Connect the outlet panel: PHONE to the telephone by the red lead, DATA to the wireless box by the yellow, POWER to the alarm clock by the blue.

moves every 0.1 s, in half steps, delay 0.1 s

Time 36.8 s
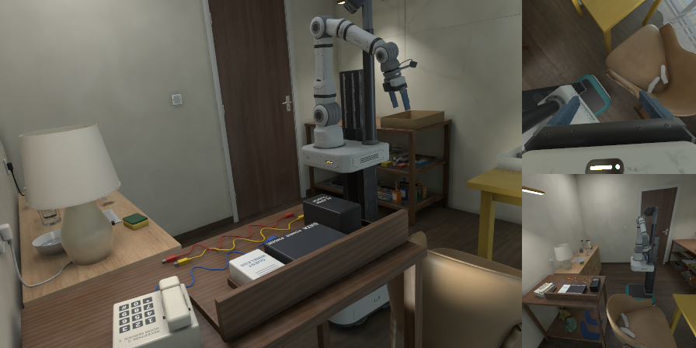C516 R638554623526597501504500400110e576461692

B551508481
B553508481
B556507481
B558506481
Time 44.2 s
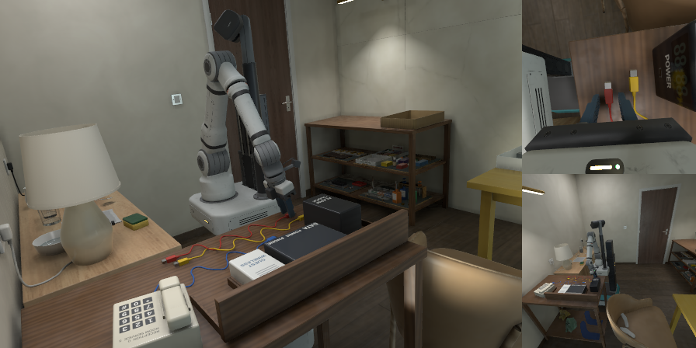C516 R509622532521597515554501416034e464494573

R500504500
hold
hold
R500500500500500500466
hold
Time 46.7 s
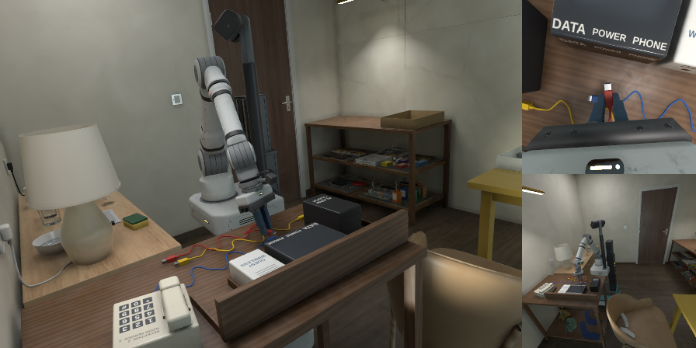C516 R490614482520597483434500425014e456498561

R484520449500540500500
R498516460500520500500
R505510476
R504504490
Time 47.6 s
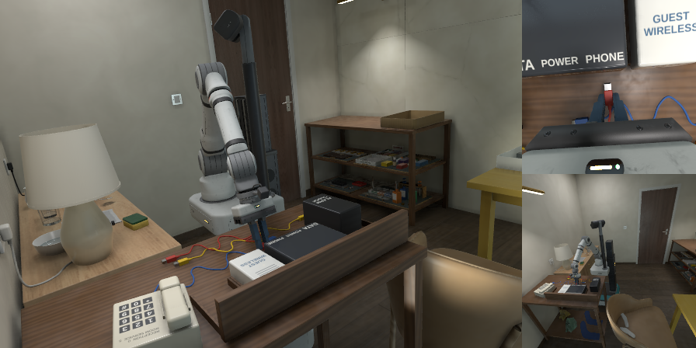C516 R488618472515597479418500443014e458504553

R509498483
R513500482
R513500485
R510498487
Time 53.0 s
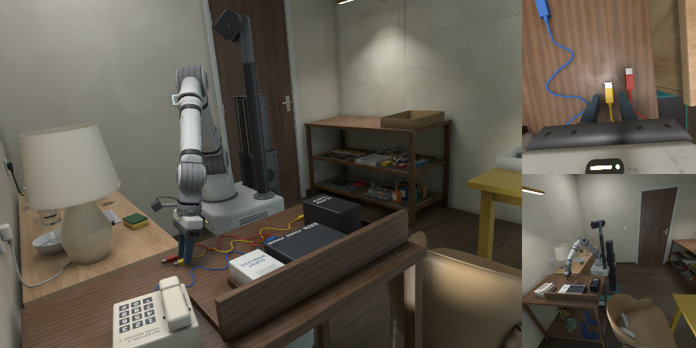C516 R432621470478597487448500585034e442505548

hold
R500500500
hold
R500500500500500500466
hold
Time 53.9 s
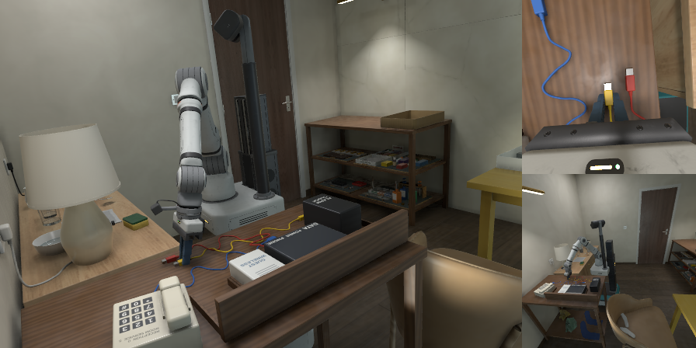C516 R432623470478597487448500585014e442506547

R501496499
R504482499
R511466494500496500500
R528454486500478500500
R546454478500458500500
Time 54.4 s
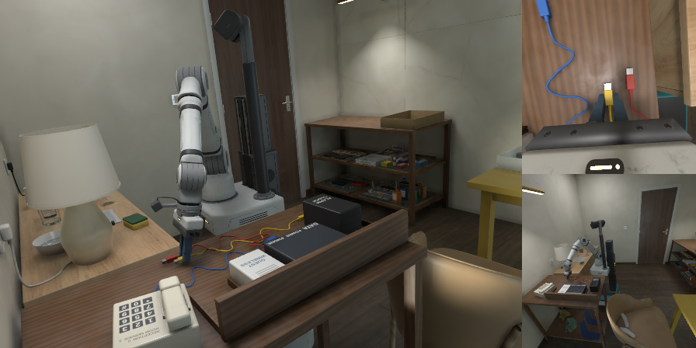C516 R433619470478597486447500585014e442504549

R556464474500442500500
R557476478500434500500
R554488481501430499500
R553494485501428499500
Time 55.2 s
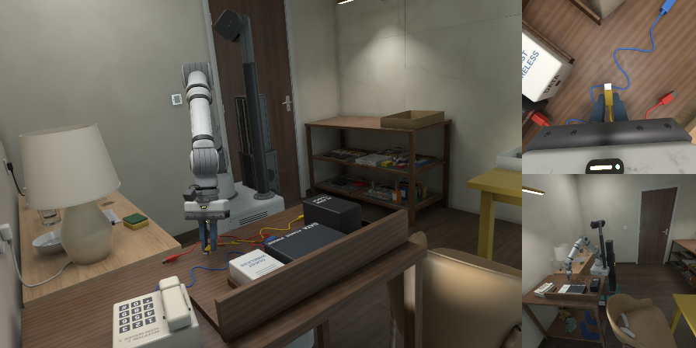C516 R454612463496597475401499514014e447502552

R545510498500430500500
R544512499499430499500
R541516496501436499500
R537518492501444499500
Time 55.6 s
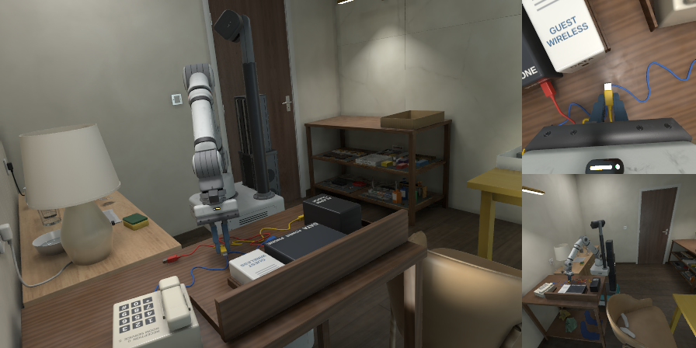C516 R463614462508597476406499466014e448504551

R528518486500466500500
R521516485499486499500
R511508489
hold
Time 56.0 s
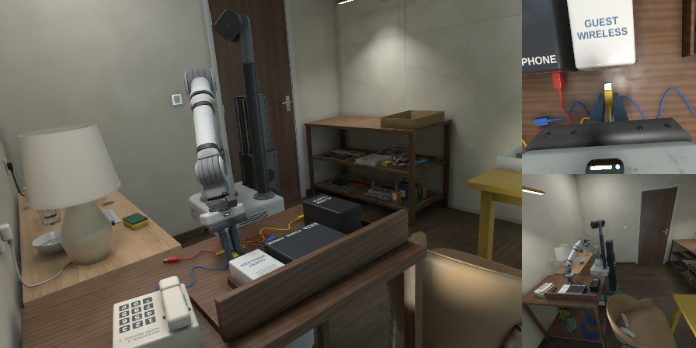C516 R469617460514597479418500443014e449507546

hold
hold
R504502493501500501500
R507502485
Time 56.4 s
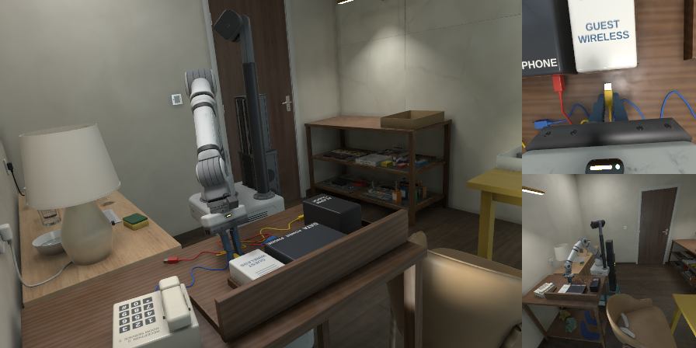C516 R470618459515597479418500443014e449508546

R512502480
R512500483
R511498486
R510500487
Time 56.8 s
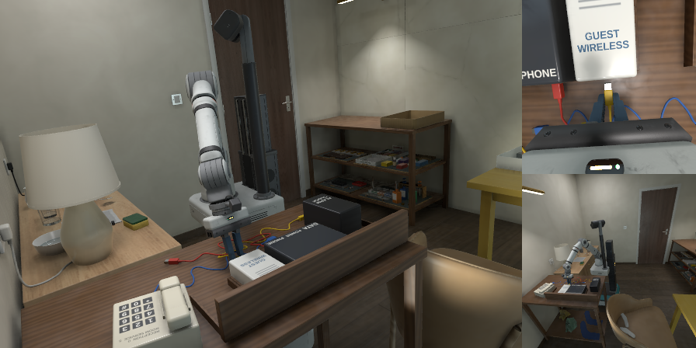C516 R471618456514597480418500442014e451510543

R507500487
R507502487
R509502486
R510502487
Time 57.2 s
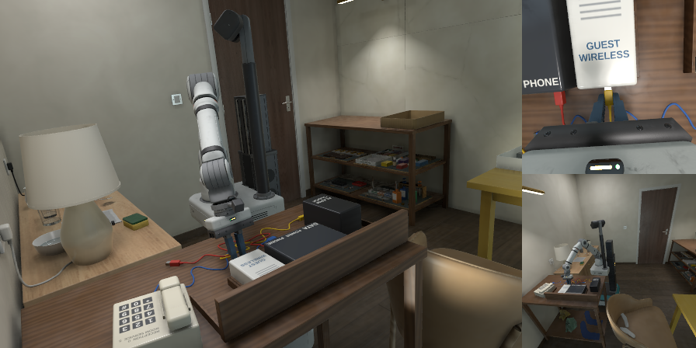C516 R473618453514597480418500442014e451511542

R510500485
R510500485
R509500489
R510500487497500500500
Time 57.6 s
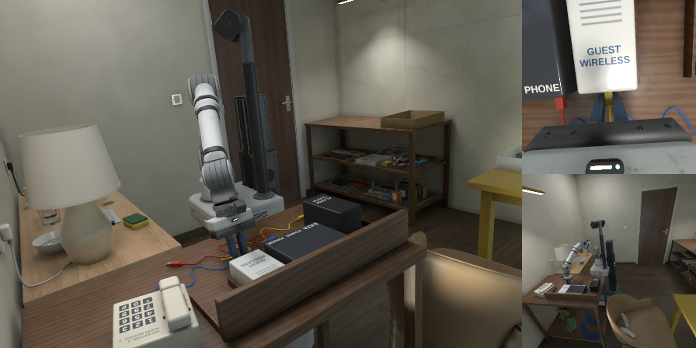C516 R474618452514597481418500442014e452513540

hold
hold
hold
R504500496
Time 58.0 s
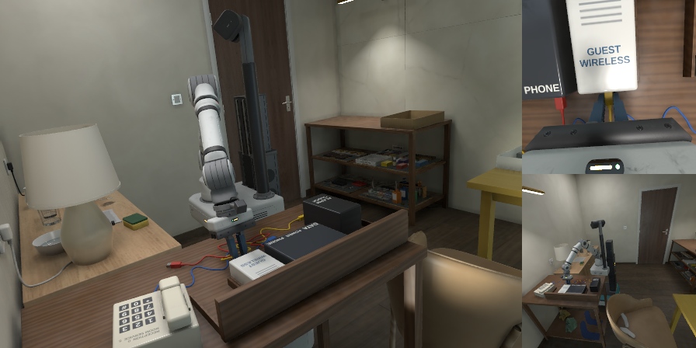C516 R474618452513597481418500442014e452513540

R499500501
hold
R499500504
hold
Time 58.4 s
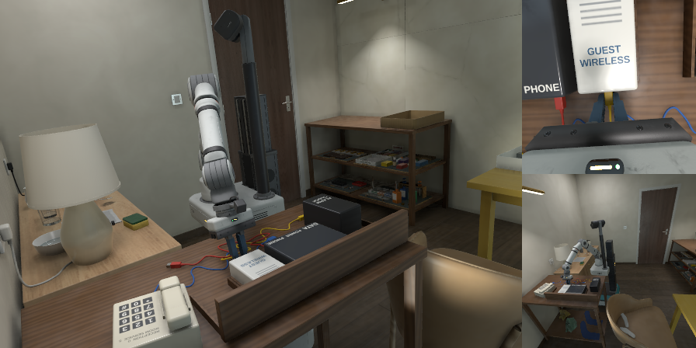C516 R474618452514597479418499442014e452512541

hold
R499500501501500501520
R499500501
hold
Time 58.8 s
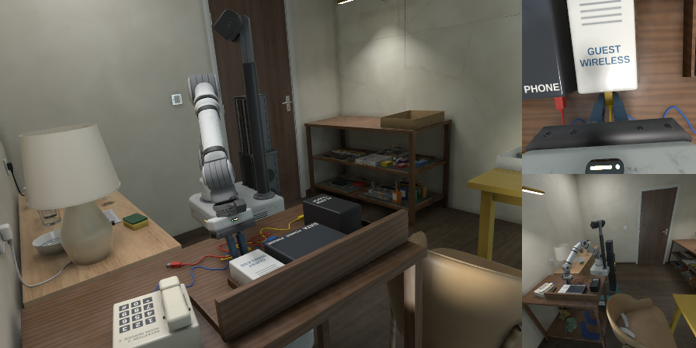C516 R474618452514597479418499442016e452512541

hold
hold
hold
R499498501
R493486501
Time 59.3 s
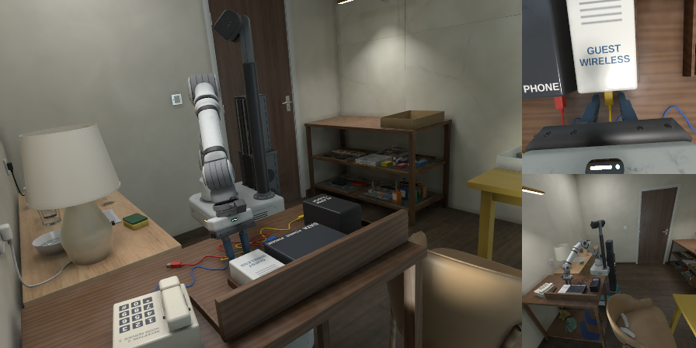C516 R474618452513597480418499442034e452512541

R486472503499506499500
R473468504499530499500
R460474508500554500500
R452480511500566503500
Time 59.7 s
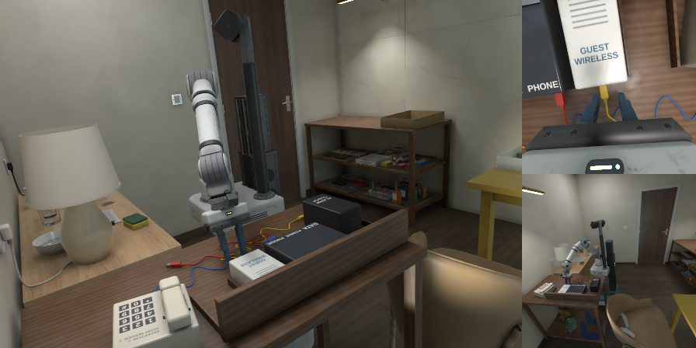C516 R470613453511597477411500454034e451509544

R450486512499570501500
R450490512499574501500
R448494512500574500500
R448494512500574500500
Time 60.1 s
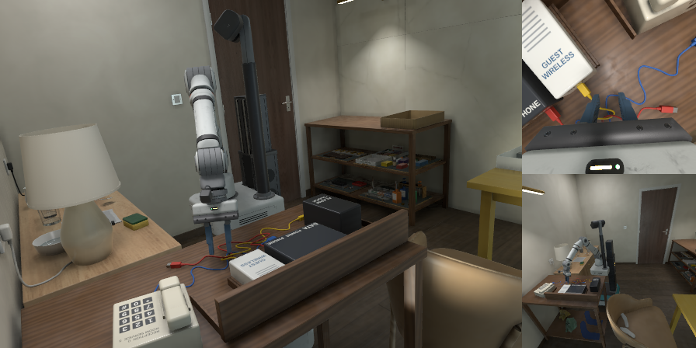C516 R460610456498597475400499502034e449506548

R449496513500574500500
R450498515499574501500
R450500515499574501500
R452500516500574500500
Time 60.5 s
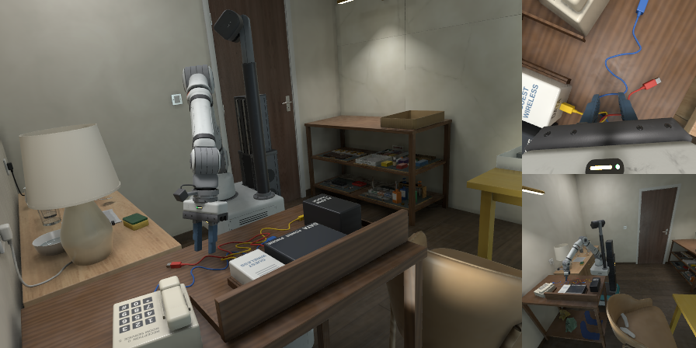C516 R449610458486597478414500551034e447505549

R453500515500574500500
R453502515501574501500
R455504516500572503500
R462506515499566501500
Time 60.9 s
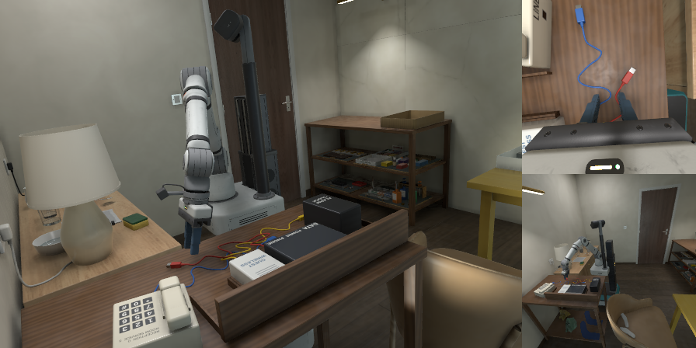C516 R439610462477597488451499587034e446506548

R467508512499556501500
R476510510500538500500
R483512505500522500500
hold
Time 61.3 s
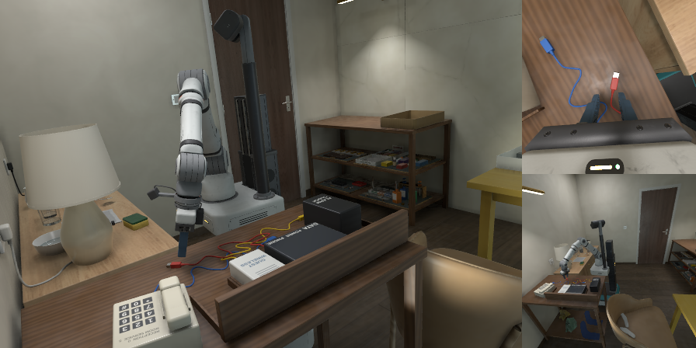C516 R433612464474597496484500599034e444507545

hold
R500500500
hold
R499500501500502500500
R490500504500508500500
R482500507500514500500
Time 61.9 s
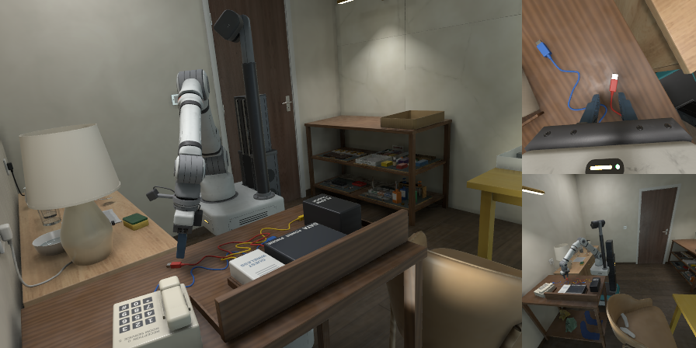C516 R433613464474596496486500599034e443508545

R477502508500522500500
R482508507500526500500
R489520506500526500500
R493530504500520500500
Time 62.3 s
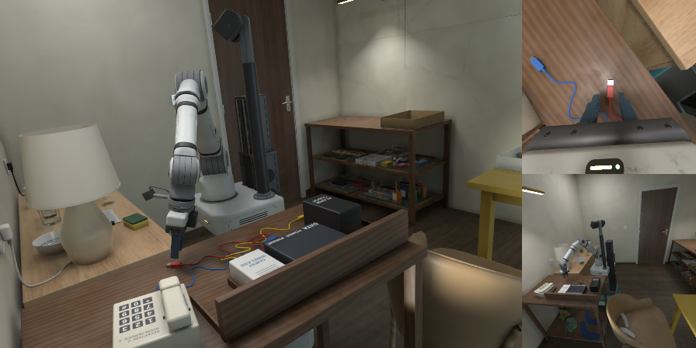C516 R429613466474596500500500600034e442508544

R496536504
R497536503500504500500
R499530501
R500520500
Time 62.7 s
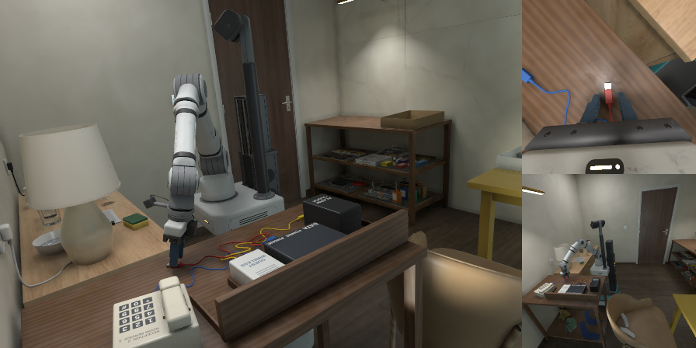C516 R428620466474597503510500600034e441511541

R500508500
hold
R500500500
hold
R500500500500500500466
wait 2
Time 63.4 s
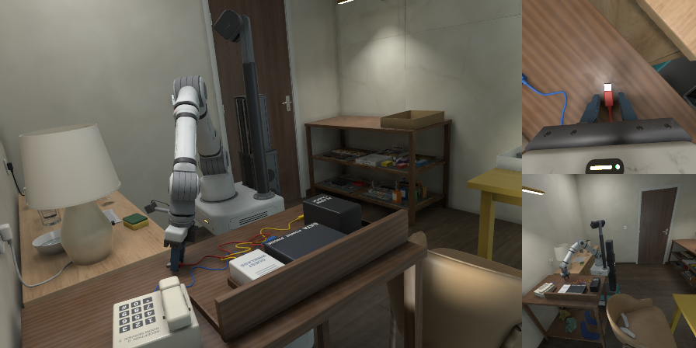C516 R428623466474597503510500600034e441512539

hold
hold
hold
R500496500
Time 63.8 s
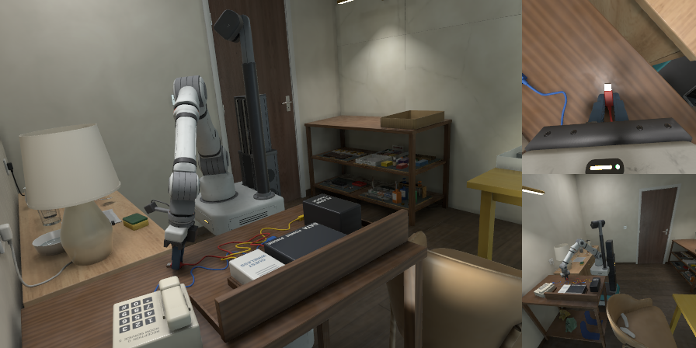C516 R428623466474597503510500600014e441512539

R500484497
R500468489500496500500
R498456472500480500500
R495456455500460500500
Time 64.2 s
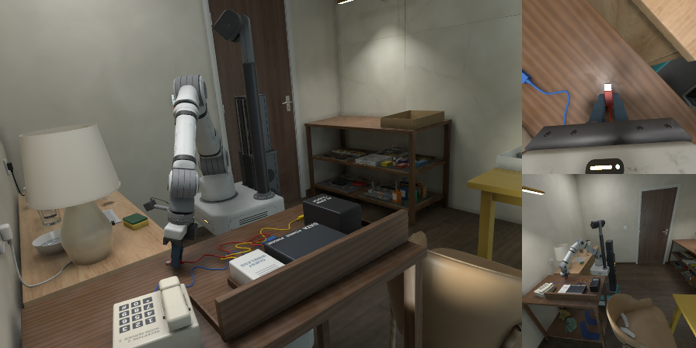C516 R428620465474597502509500600014e441512540

R491466448500444500500
R489478446500436500500
R488486450499432499500
R486492452499432499500
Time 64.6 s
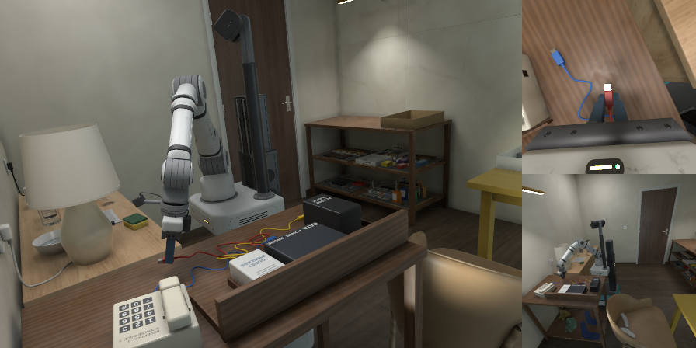C516 R426613456475597494474499597014e440512540

R486496455499432499500
R486500455500432500500
R485502459500432500500
R485502462500432500500
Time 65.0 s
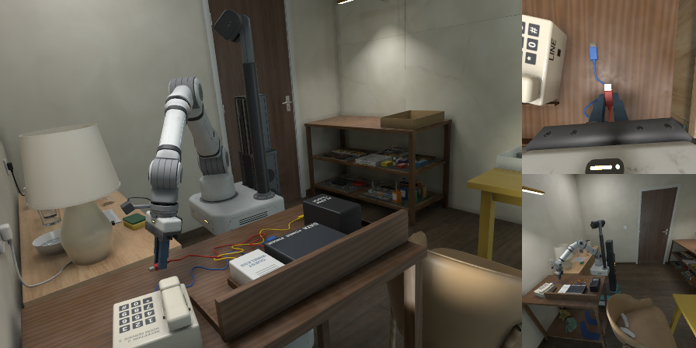C516 R423611446481597483432500574014e437513539

R484502463499432499500
R484504463499430499500
R482508464500430500500
R483508466500432500500
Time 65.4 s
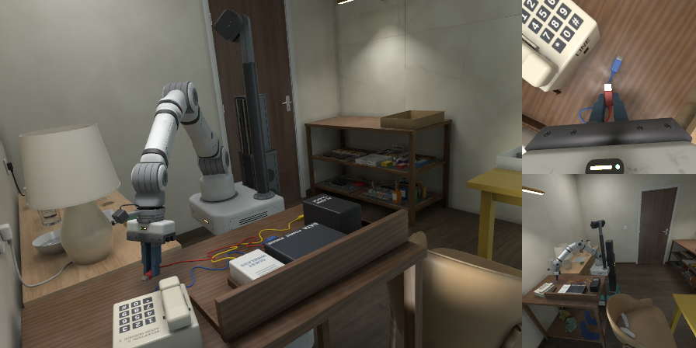C516 R420612438492597476406500534014e433516536

R482510467500432500500
R482512467499432499500
R485514467499438499500
R491516467499448499500
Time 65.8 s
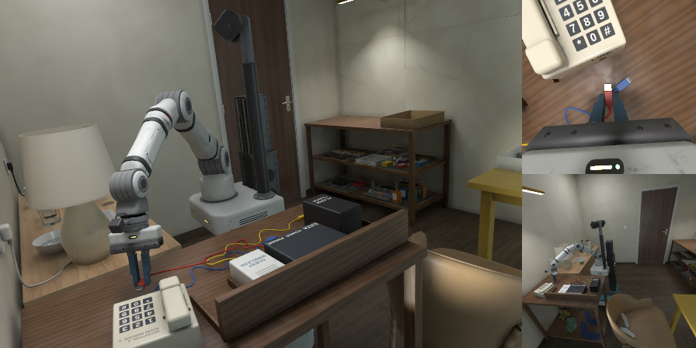C516 R417614431504597475401500487014e427523531

R498516469500468500500
R502514473
R504508485499498501500
hold
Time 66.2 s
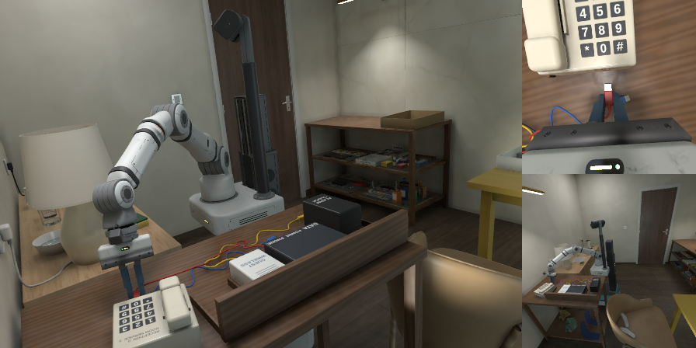C516 R415617425510597477407501463014e425532525

hold
hold
hold
hold
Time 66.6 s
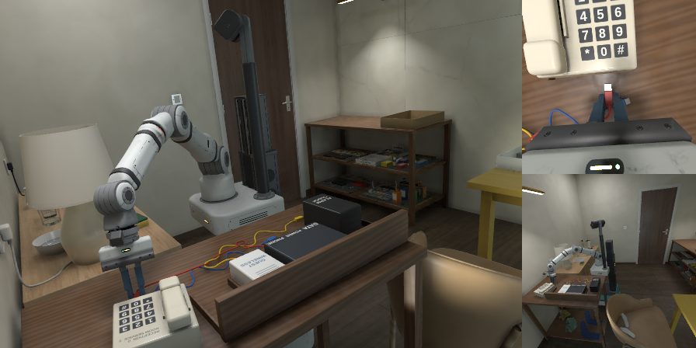C516 R416618424510597476407500463014e425532525

hold
hold
hold
hold
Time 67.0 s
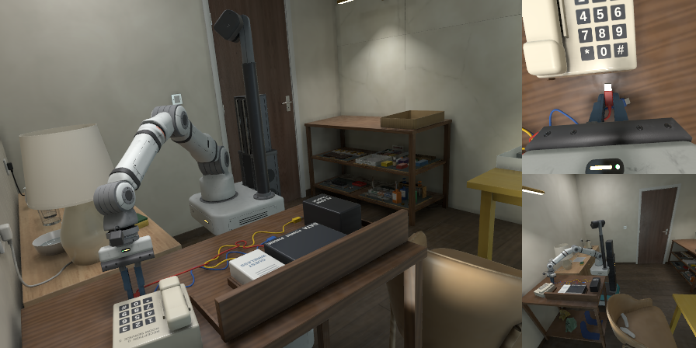C516 R416618424510597476407500463014e425532525

hold
hold
R500500492500498500500
R503502483500496500500
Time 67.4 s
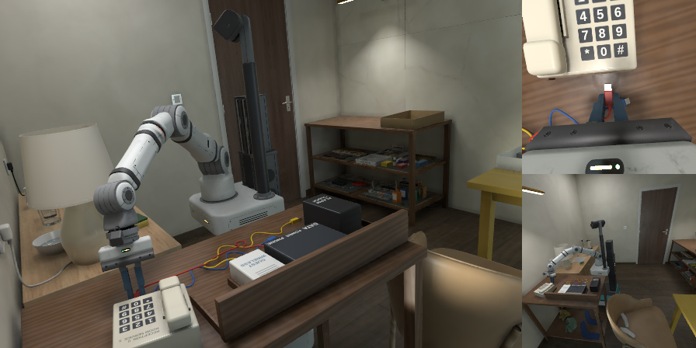C516 R416618424510597476407500463014e425532525

R507504479
R509500480
R506498483
R504500487501500501500
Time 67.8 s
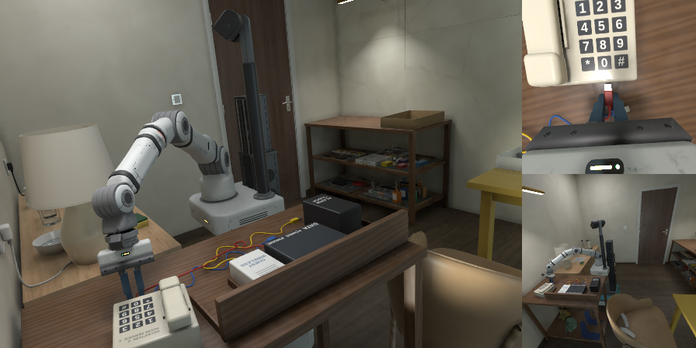C516 R417618420510597476408500461014e425536522

R506504489506500503500
R506508486510500504500
R506516486510500504500
R504520487508500503500
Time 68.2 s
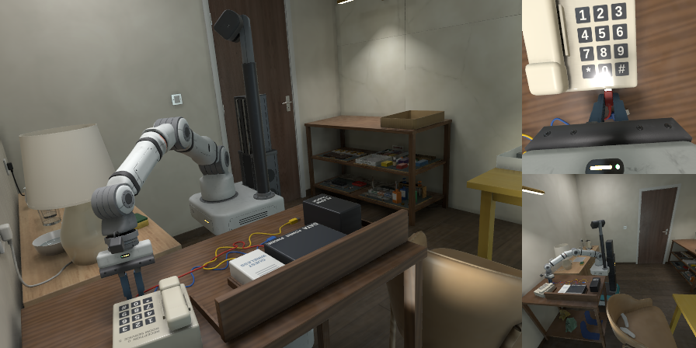C516 R418617418508598480408500461014e426541520

R506522486
R507522485
R507520485
R507520482
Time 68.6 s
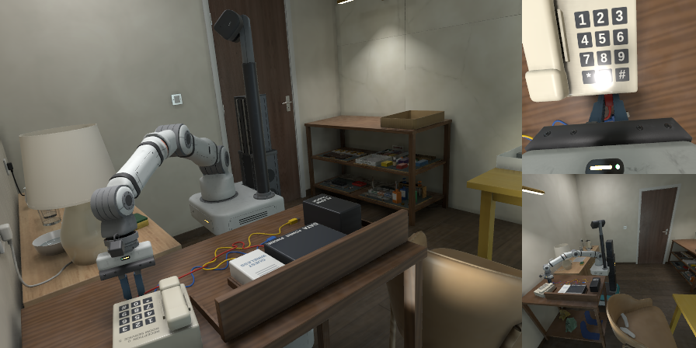C516 R418618417508598483408500461014e427546517

hold
hold
hold
R503510494496500499500
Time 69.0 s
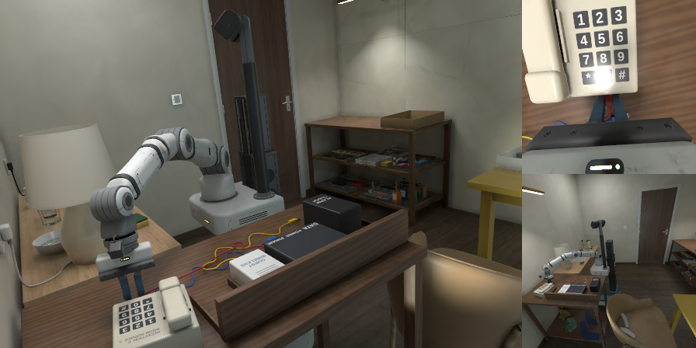C516 R418618416507598484408500461014e427549516

R499504501493500498500
R497502503
hold
hold
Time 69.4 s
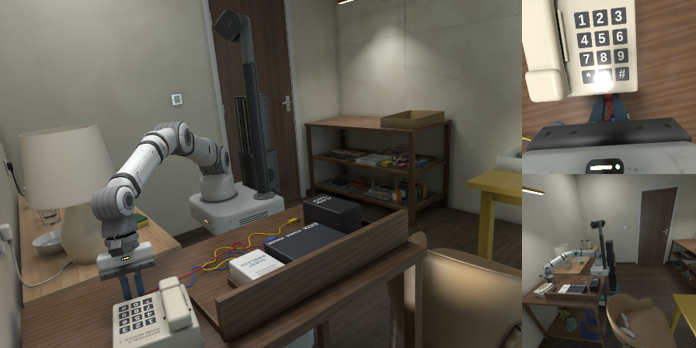C516 R418618416508598480408500461014e427544518

R500500500500500500500
hold
hold
hold
R500500500500500500520
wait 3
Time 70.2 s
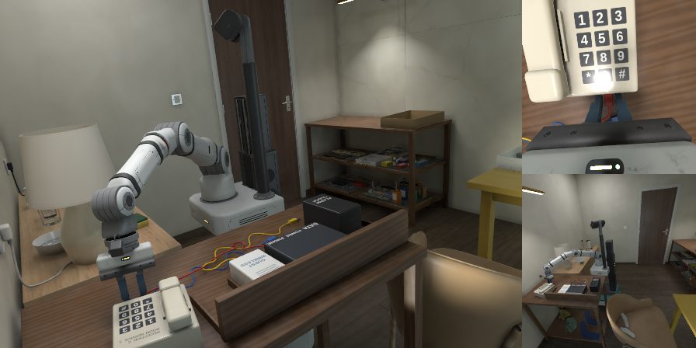C516 R418618416508598481408500461027e427544518

hold
hold
R500498500
R504486504
R510472510500498500500
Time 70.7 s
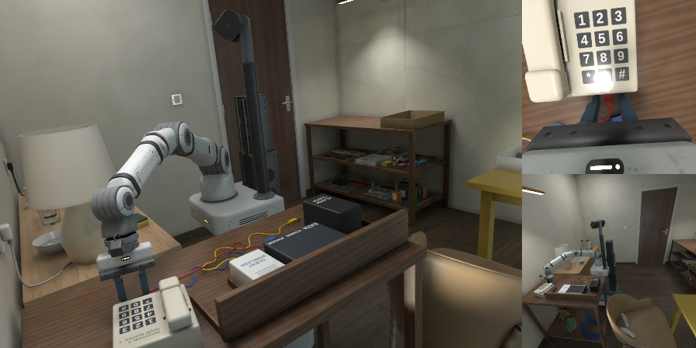C516 R418618416508598481408500461034e427544518

R532460530500486500500
R559456557500468500500
R581460580499450499500
R591470590499438499500
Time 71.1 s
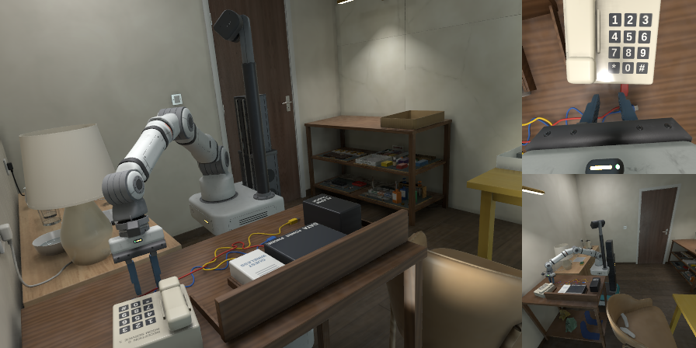C516 R427610424511598481414499448034e429534523

R592484592500432497500
R595492592500430497500
R594496593500430497500
R594498593500430497500
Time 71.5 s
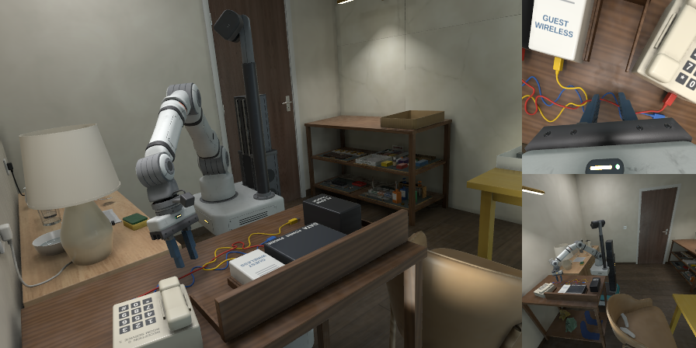C516 R446607443519597488448500415034e436517535

R591500593500430497500
R591502593501430499500
R589504592503432497500
R588506590503432497500
